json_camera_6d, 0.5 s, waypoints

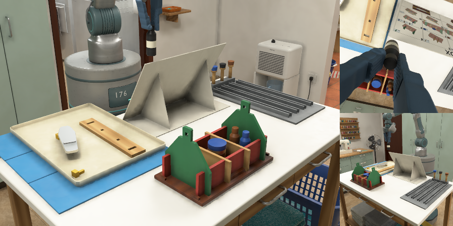R -52 -280 1270, -1 91 42, 72 -28 64, 19. Base. Camera 1513, -1 -91 -41
{"arm": {"position": [-0.052, -0.280, 1.270], "rotation": [-0.696, -0.303, 0.651, 0.718, -0.285, 0.635], "gripper": 0.019}, "base": [0.000, 0.000, 0.000]}

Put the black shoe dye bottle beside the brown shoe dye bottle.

{"arm": {"position": [0.092, -0.146, 1.228], "rotation": [-0.696, -0.296, 0.654, 0.718, -0.288, 0.634], "gripper": 0.000}, "base": [0.000, 0.000, 0.000]}
